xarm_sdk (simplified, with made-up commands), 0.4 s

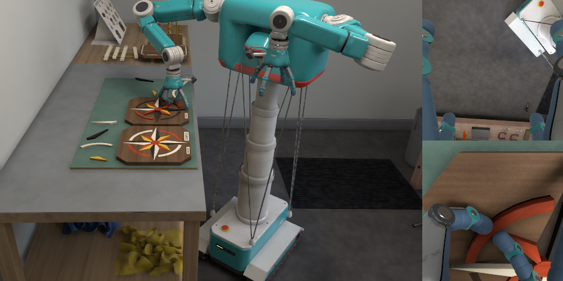R 272 -312 29, -2 0 -100, 99 -10 -2, 6, tips 0 -10 111, 85 0 117, 0 10 111, -85 0 117. L 405 207 293, 0 0 -100, 0 -100 0, 126, tips 0 73 123, 73 0 123, 0 -73 123, -73 0 123. Base. Camera 1548 732 793, -73 -47 -50, -57 82 5
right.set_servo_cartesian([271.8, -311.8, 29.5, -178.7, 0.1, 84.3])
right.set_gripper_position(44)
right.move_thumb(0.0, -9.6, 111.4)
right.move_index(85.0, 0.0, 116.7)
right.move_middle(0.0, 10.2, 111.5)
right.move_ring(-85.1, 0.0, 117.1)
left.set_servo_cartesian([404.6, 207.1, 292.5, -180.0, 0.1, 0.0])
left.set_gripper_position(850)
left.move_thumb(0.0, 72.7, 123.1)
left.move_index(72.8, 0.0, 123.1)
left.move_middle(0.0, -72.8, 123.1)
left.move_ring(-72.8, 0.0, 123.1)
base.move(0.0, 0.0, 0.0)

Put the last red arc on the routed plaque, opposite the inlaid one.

right.set_servo_cartesian([271.2, -312.0, 25.8, -178.7, 0.1, 84.3])
right.set_gripper_position(0)
right.move_thumb(0.0, -7.8, 109.6)
right.move_index(85.0, 0.0, 116.8)
right.move_middle(0.0, 6.7, 108.7)
right.move_ring(-85.0, 0.0, 117.2)
left.set_servo_cartesian([404.4, 207.1, 292.6, -180.0, 0.1, 0.0])
base.move(0.1, 0.0, 0.0)
